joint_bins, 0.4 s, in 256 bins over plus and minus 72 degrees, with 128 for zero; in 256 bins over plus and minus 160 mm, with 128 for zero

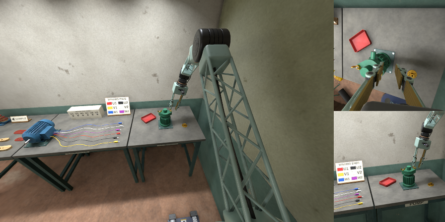R joints 3 52 74 17 57 -13, 972 32 186, -1 25 -97, 0 -97 -25, 44. Torso joints 157. Camera 68 200 803, 81 -9 -58, -11 -99 0

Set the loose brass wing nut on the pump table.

123 124 136 122 122 135 52 128
